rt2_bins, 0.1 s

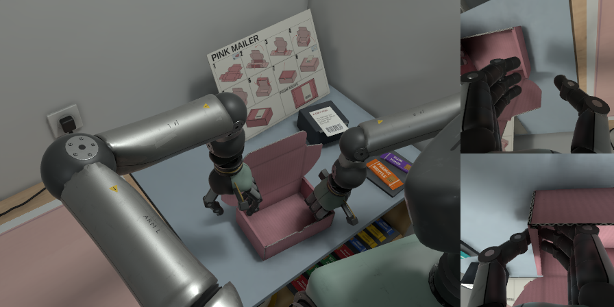R 516 -167 46, 29 -3 -96, -17 98 -8, 4, tips 0 -11 142, 23 11 144, 0 11 144, -23 10 144. L 498 99 198, 0 -8 -100, 10 99 -8, 46, tips 0 33 145, 23 -31 147, 0 -30 147, -23 -30 147. Base. Camera -78 323 1059, 63 -23 -74, -35 -94 0

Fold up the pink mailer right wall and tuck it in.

0 128 128 128 128 128 128 254 128 128 128 128 128 128 128 128 128 128 128 128 131 129 135 126 129 123 165 128 127 128 128 128 128 128 128 128 128 128 128 128 128 128
